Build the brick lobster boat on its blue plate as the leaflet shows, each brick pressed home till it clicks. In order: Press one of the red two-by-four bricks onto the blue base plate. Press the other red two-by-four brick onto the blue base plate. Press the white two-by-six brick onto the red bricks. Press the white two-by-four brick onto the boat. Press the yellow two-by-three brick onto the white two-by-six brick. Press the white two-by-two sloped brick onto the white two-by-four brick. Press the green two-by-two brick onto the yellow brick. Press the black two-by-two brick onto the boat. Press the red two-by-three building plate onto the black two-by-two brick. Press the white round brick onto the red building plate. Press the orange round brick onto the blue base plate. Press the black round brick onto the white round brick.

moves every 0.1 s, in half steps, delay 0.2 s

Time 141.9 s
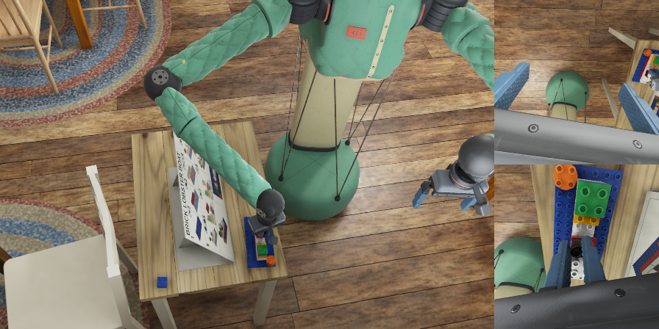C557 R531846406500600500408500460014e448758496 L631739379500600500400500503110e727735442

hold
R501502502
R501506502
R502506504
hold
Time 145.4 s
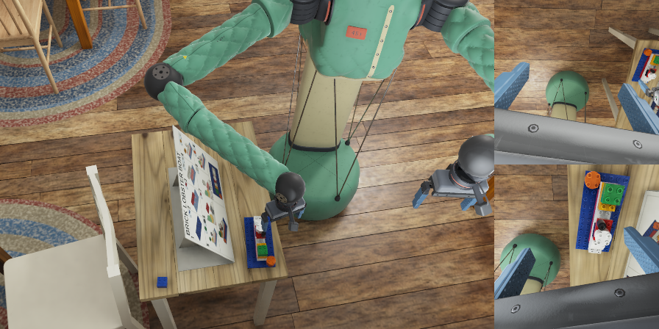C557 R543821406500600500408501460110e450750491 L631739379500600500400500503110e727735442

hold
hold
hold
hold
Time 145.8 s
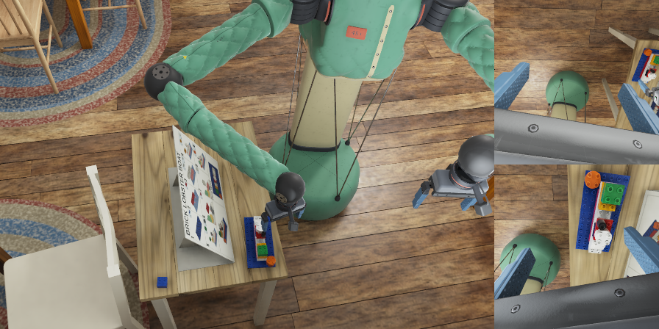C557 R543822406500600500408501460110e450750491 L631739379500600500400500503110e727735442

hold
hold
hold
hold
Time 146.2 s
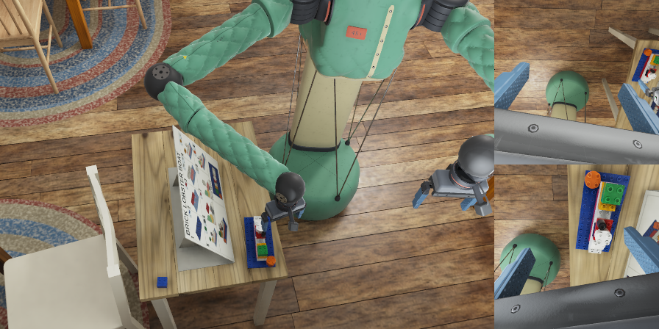C557 R543822406500600500408501460110e450750491 L631739379500600500400500503110e727735442

done
